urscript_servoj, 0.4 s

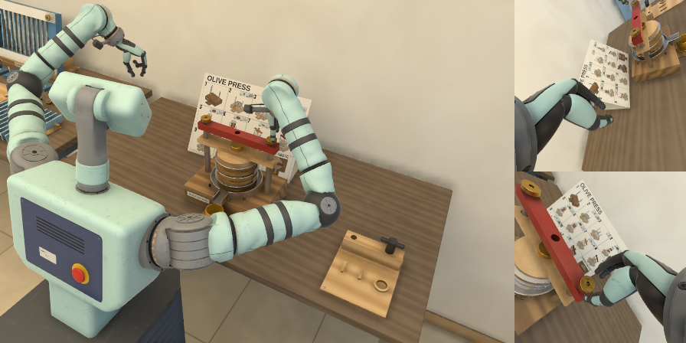R joints 83 63 -23 105 118 -123 75, 552 -209 1080, 0 0 -100, 94 34 0, 38, tips 13 14 105, 20 65 106, 6 65 106. L joints 100 79 -49 77 144 -105 13, 579 302 1119, -1 0 -100, -65 76 1, 6, tips 13 -26 104, 13 -53 105, 6 -36 62. Torso joints 152. Base. Camera -354 -600 1720, 71 34 -62, 47 -88 5
servoj([1.4528, 1.1025, -0.3945, 1.8349, 2.0652, -2.1545, 1.3078]) # right
rq_move(135) # right
set_thumb([0.013, 0.014, 0.105]) # right
set_index([0.020, 0.065, 0.106]) # right
set_middle([0.006, 0.065, 0.106]) # right
servoj([1.7450, 1.3729, -0.8471, 1.3431, 2.5099, -1.8286, 0.2186]) # left
rq_move(235) # left
set_thumb([0.013, -0.026, 0.104]) # left
set_index([0.013, -0.053, 0.105]) # left
set_middle([0.006, -0.036, 0.062]) # left
set_torso([0.152])
set_base([0.000, 0.000, 0.0000])

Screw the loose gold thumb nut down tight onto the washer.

servoj([1.4398, 1.1005, -0.3939, 1.8458, 2.0543, -2.1463, 1.3088]) # right
set_thumb([0.013, 0.014, 0.104]) # right
rq_move(233) # left
set_base([0.000, 0.000, -0.0002])
